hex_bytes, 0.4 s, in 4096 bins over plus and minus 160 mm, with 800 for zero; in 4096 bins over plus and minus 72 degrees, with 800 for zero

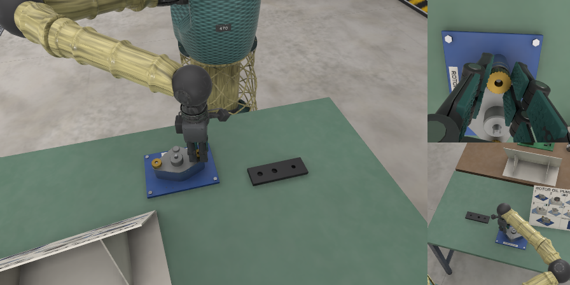R -55 580 437, 0 100 -1, -2 -1 -100, 24. Camera 664, -2 78 63, 100 2 0

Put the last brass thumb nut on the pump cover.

7ED80C8027F67FCCCCD5D
